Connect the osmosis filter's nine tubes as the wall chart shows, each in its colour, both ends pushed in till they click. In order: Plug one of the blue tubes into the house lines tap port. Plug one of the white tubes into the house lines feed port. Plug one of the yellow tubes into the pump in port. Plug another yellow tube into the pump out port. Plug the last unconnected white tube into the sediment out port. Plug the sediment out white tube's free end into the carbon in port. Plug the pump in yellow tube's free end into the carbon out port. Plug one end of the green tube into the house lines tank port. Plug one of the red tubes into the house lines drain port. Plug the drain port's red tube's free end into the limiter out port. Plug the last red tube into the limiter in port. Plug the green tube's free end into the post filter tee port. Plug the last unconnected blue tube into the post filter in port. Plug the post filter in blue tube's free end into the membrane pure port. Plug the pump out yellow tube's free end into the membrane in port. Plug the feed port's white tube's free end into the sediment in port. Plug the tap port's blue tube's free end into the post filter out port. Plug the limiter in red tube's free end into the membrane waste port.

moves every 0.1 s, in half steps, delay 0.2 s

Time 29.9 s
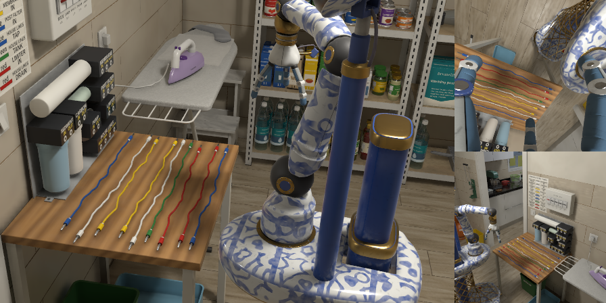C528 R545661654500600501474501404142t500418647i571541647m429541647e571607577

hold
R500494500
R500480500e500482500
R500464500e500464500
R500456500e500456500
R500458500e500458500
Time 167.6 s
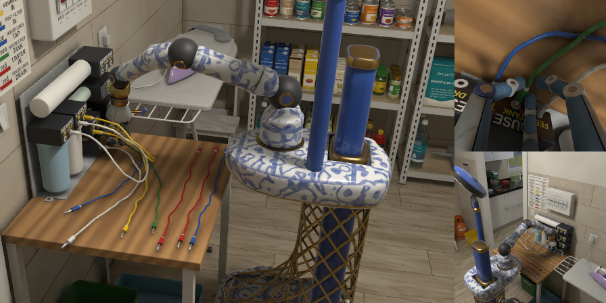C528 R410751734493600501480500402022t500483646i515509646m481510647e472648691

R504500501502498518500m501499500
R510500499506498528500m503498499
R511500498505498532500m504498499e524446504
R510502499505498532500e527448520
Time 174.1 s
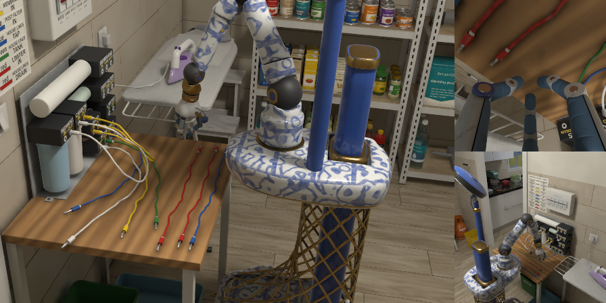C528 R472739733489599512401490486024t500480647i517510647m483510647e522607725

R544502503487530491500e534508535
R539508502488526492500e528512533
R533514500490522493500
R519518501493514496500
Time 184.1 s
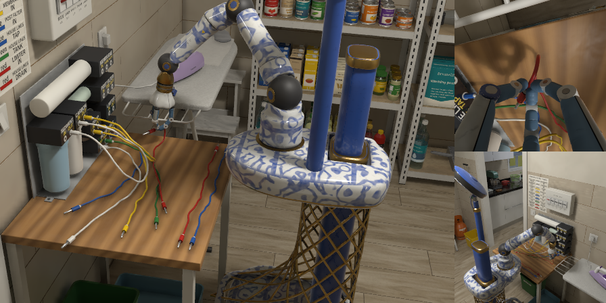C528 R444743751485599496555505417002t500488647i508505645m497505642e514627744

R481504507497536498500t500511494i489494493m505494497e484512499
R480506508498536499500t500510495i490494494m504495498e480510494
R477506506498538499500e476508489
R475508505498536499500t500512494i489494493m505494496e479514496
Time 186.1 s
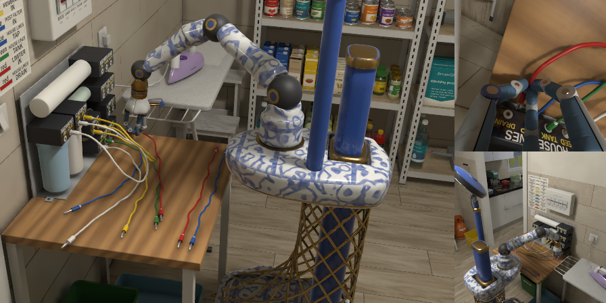C528 R422751756486599502475499403002t500488647i508505646m497504643e497642742

R482496505499510504500
R484498506499504502500
R482500505
R482500502
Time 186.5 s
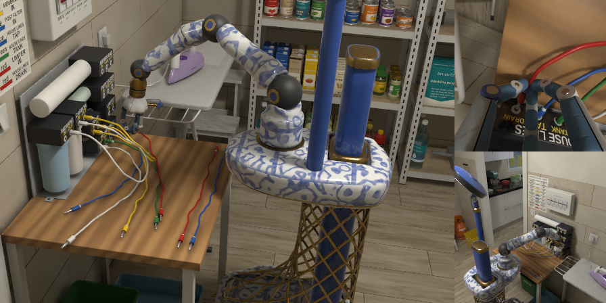C528 R418750758483599503468497405002t500488647i508505646m497504643e496643741

R483498501
R486498500
R490500501t500509495i491495494m502496498
Rt500501498i500500499m494500502
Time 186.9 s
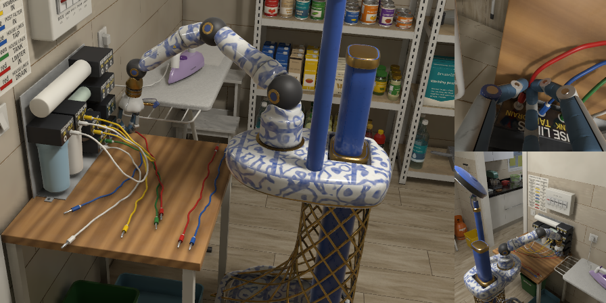C528 R415750758483599503468497405002t500488647i508504646m498504643e494646741

Rt500496500i506504501m488504504
R499498502t500495499i507504501m487505504
Ri507504501m487505504
Ri503502500m489503503
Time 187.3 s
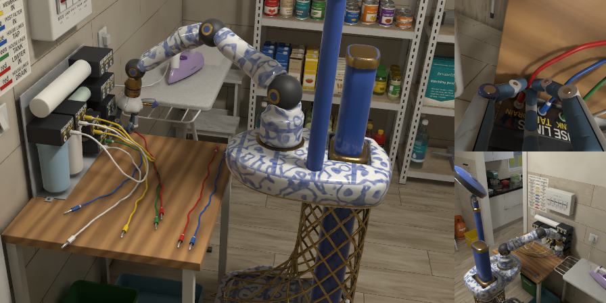C528 R414750758483599503468497405011t500484647i512507646m492507645e493646740

Rm492501502
Rm495500501
R500500500t500501500
R500500500501500503500m499499500
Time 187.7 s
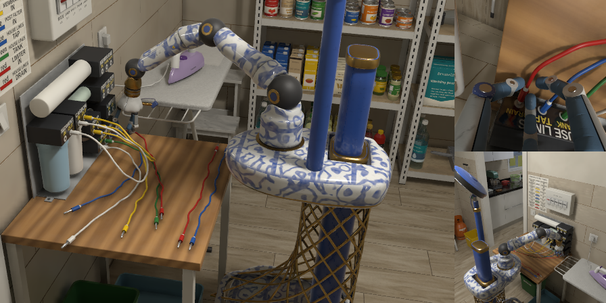C528 R414750758483599503468497405022t500482646i515509646m482511647e493646741

R504502501506496513500m500498500
R509502501508492524500m501498499
R512500501509492530500m502497499
R513500502508490532500m503497499
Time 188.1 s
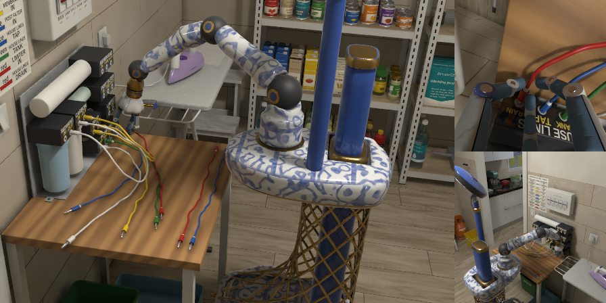C528 R415750758473596506471497404022t500483646i515509646m481511648e497642741

R513502499509490530500m504496499
R513502502509492530500t500502500i498499500m502499499
R513502499508490532500t500502499i496498498m505497497
R512500501509490530500t500505498i493496497m508496496
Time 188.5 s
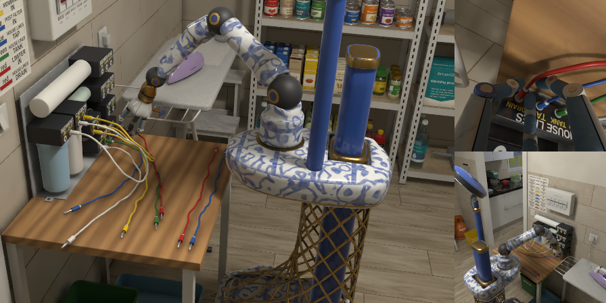C528 R417751758451587510478499402019t500483646i515509646m483509647e500635739

R507498500505496518500t500505498i493495496m508496496
R502498501501500506500t500499501i501499501m499501501
R501498503t500501500i498498499m501499500
Rt500510495i486491492m512493494
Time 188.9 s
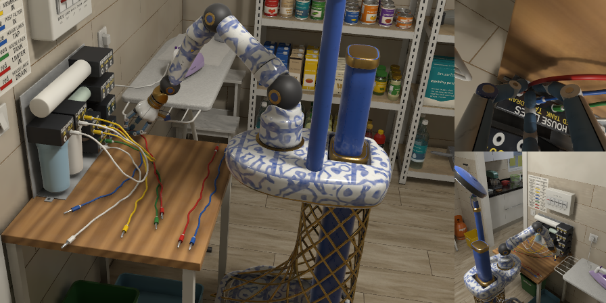C528 R418750758439579511483500402008t500487645i510507645m490506643e497632734

Rt500520488i475485481m524486483
Rt500498502i504501502m496502503
Rt500498501i501500501m496503503
Rt500507497i490493494m508496496
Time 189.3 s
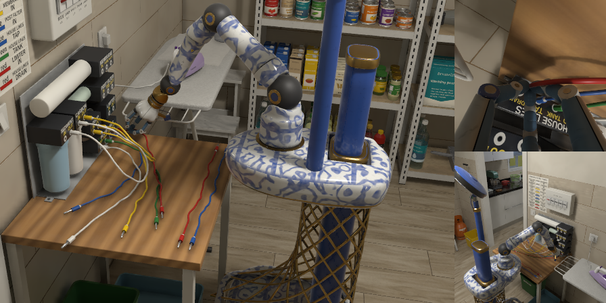C528 R418750758439579511483500402000t500490644i506505643m495502642e497632734

Rt500518489i477485482m521488484
Rt500521486i474483478m524486480
R494498501t500520487i476485480m522488482
R486498503
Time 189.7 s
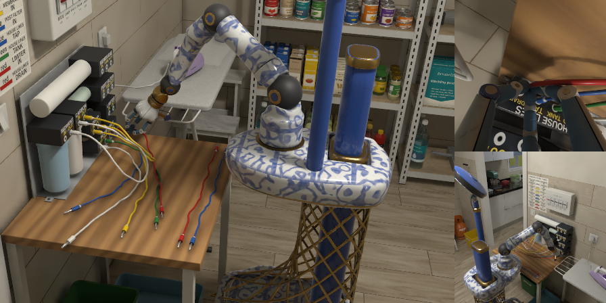C528 R418750758439579511483500402000t500491644i505504643m495502642e497632734

R482498505t500519488
R478498504
R472496506
R470498506
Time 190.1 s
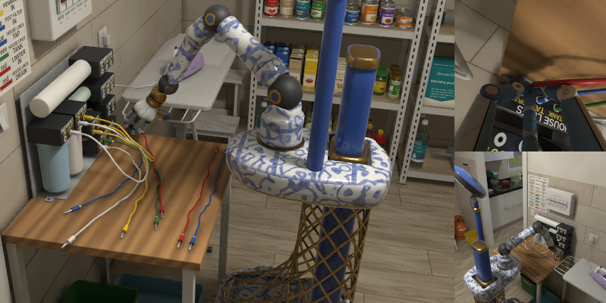C528 R416750759440579511482500402000t500492643i505504643m496502642e497633735

R469498503
R473500501m520489483
R482498502i475486480
hold
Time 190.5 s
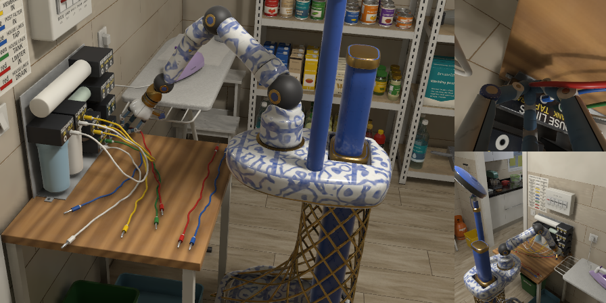C528 R412750760440579511482500402000t500492644i507503643m497501641e497635737

hold
hold
R490500501
R496500499i475487480m519489484
R499500497t500512493i482491488m512493491
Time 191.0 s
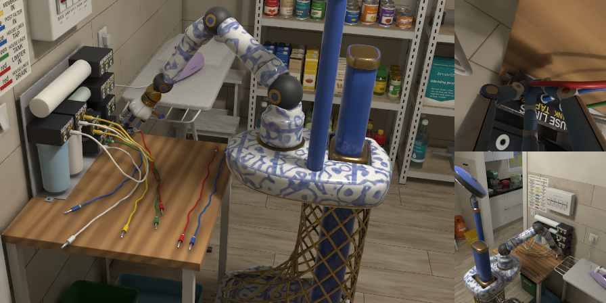C528 R412750760440579511482500402000t500492644i508503644m497501641e497635737

R503500499t500499500i497500498m498502501
R501500498t500489503i508507503m487508505
Rt500488503i510507503m486508505
R500496500t500489502i509507502
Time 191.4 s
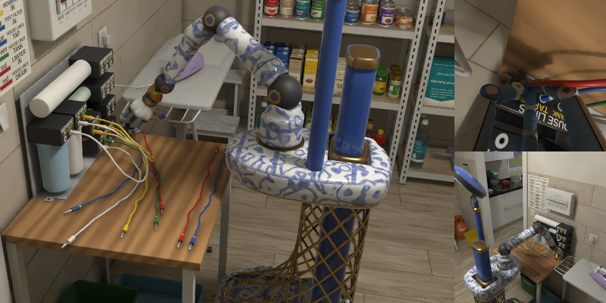C528 R413750759439579511482500402001t500490644i509504644m496503642e497634735

R504492501t500496501i507504502
R518480498i503502501
R532468492t500501500i500499500
R545458487500498500500i498499499
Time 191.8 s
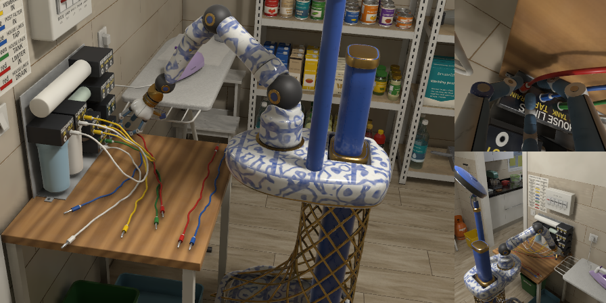C528 R414748759439579511482500402026t500479647i519511647m483510646e498632735

R551456481501496498500
R550464464502492494500
R548478443503488488500i499499500
R546488427503482485500
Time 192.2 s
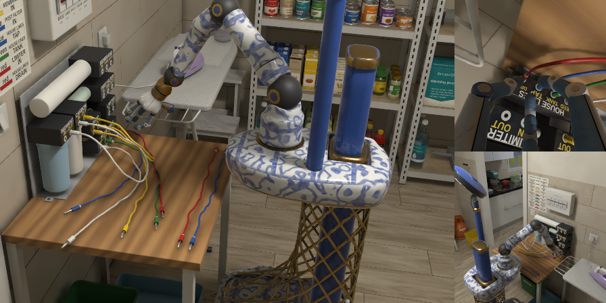C528 R424739756439579510484501401024t500480647i518511647m483510646e505620731

R547494418502480482500
R550496418502480482500
R548496417504478483500
R549496415505478482500
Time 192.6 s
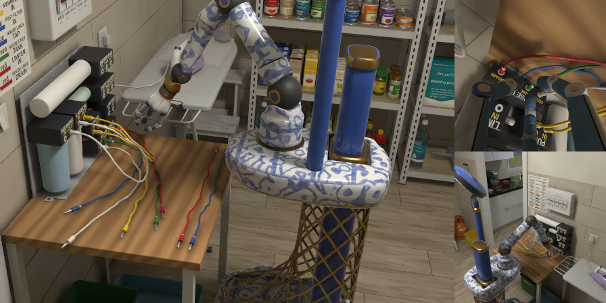C528 R435736739447585505498504400024t500480647i517510647m483510646e509612722

R550498413505478482500
R550498411503478481500
R547498411503478481500
R544498412505478482500
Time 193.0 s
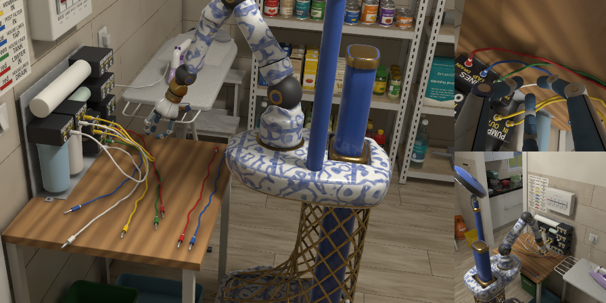C528 R446735721458591501515508401024t500480647i517510647m483510646e512606712

R542500408505476482500
R536502406503476481500
R531502406503478481500
R524504406503478481500e486506488
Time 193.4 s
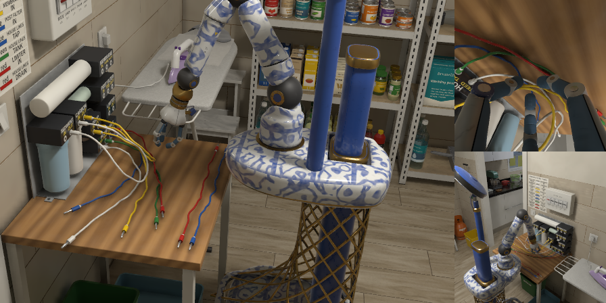C528 R456735701470595498532508406024t500480647i517510647m483510646e513603705

R519506402505478482500e475514491
R512508402505478482500e465518484
R508510402504478483500
R500510402503480485500
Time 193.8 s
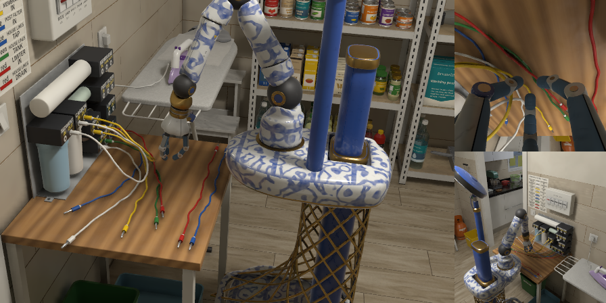C528 R461736679484599498548507413024t500480647i517510647m483510646e508605701

R495512406503482485500
R493520416502484487500
R493524435501488491500
R496522459501494496500
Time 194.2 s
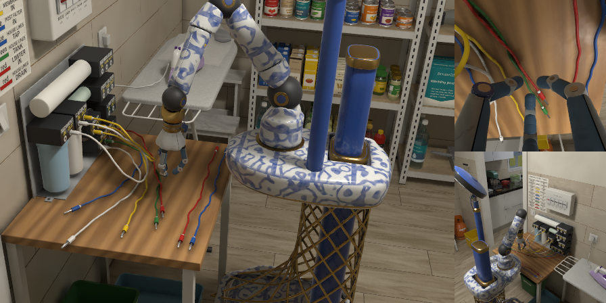C528 R462738658496600500561502421024t500480647i517510647m483510646e497612694

R498518482
R499510494500498500500
hold
hold
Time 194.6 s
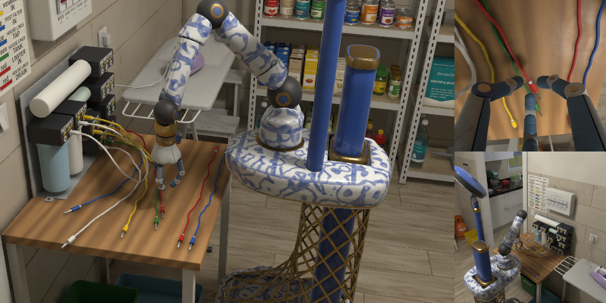C528 R461743650500600501565501424024t500480647i517510647m483510646e492617691

hold
hold
R498510496498502499500
R494520491
R489532483500504500500
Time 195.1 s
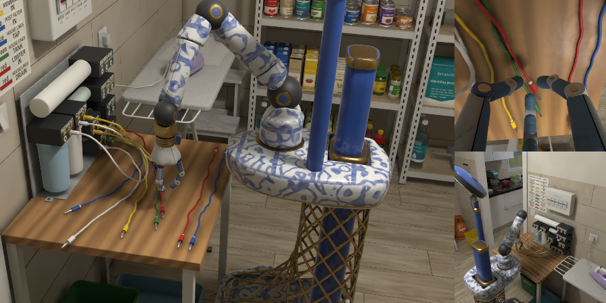C528 R461743650500600500565501424024t500480647i517510647m483510646e491617691

R489538481500506500500
R491536484
R494530491499502502500
R498524496
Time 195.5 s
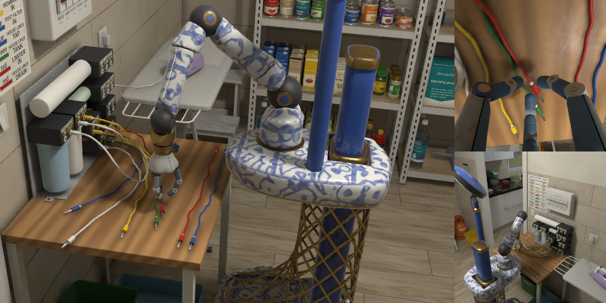C528 R459751646501600500563500422024t500480647i517510647m483510646e486623687

R501520498
R500518500
R500514500t500503500i497499500m502499500
R500510500t500505500i496498500m504498500
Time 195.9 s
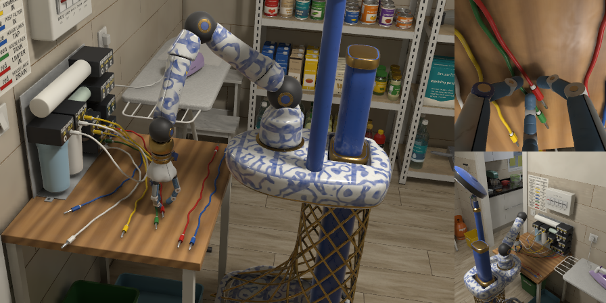C528 R458757645500600500562500421024t500480647i517510647m483510646e484627684

R500510500t500505500i496498500
Rt500503498i496497498m504498498
Rt500508496i489494494m511494495
R502506504501500498500t500504500i496498500m499501500
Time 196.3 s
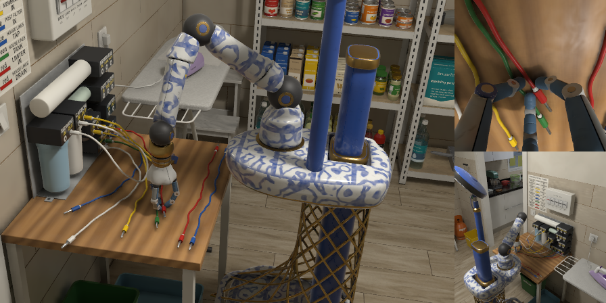C528 R458758645499600499562500422016t500485647i514508647m485508646e483627684

Rt500502501i502501501
Rt500502501
R501506503t500504500m498502501
Rt500504500
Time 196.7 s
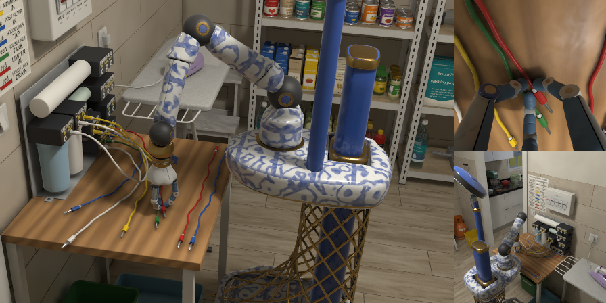C528 R458758645499600499562500422013t500488646i512507646m485508645e483627684

Rt500504500
Rt500505500m498502501
hold
Rt500505500
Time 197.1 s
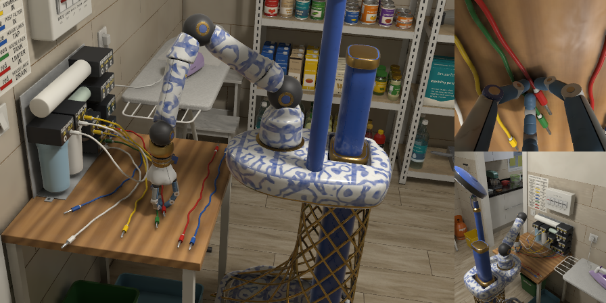C528 R458758645499600499562500422012t500492647i513508646m484509645e483627684

Rt500505500m497501501
Rt500506499
Rt500505497i494496497m504497499
Rt500513492i484490491m514491493
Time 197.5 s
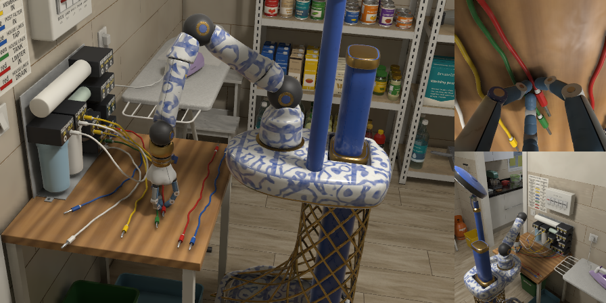C528 R458758646499600500562500422010t500496647i514509647m484510645e483627684

Rt500519487i476485484m523486487
Rt500519487i476485483m521488486
Ri478485484m516491489
hold
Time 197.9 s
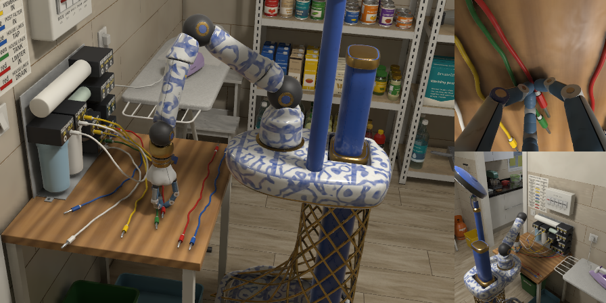C528 R458759645500600500562500422000t500499645i510508645m492505642e483628684

R502500501
R502490501
R501474498t500515490i481487487m512493492
R500456500t500510494i488491493m505497497
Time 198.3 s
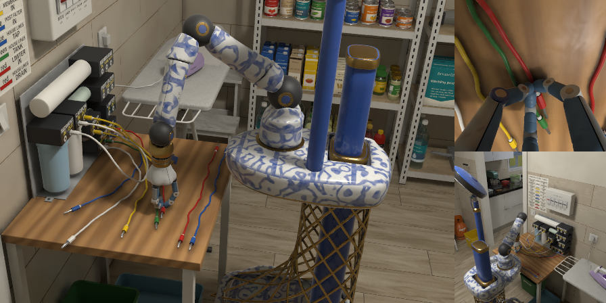C528 R458758646500600500562500422000t500499645i510508645m492505642e483627684

R502446501t500507496i491493495m502499499
R502454501t500509495i490492494m504498498
R500466500t500511494i487490492m507496497
R500482500t500509495i489492494m505497498
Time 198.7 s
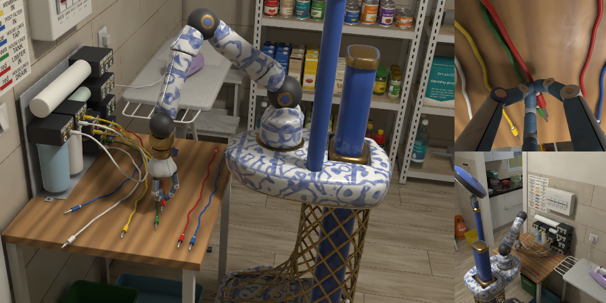C528 R458749646500600499562500422001t500498646i510508645m491505642e488621688

Rt500508496i491493495m504498499
Ri490492494m504498498
hold
hold
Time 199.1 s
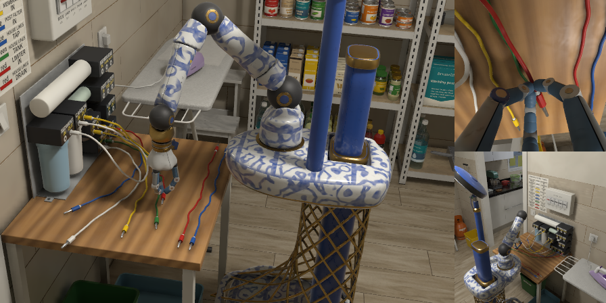C528 R458745646500600499562500422001t500498646i510508646m491505643e489620688

hold
R503494509500504500500
R508488520500510500500
R515480539500516500500
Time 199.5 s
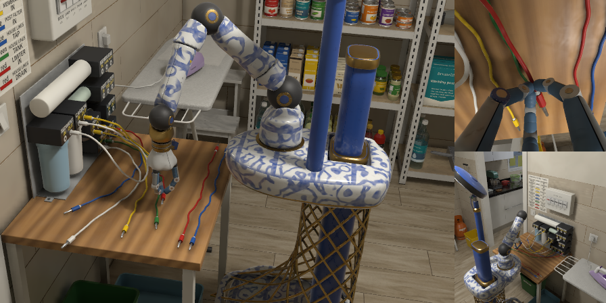C528 R458745646500600499562500421001t500498646i510508646m491505643e490619689

R520472557500524500500
R523466570500530500500
R523462578501534498500t500511494i487491492m507496496
R518464582501534498500t500513492i485489490m509495494
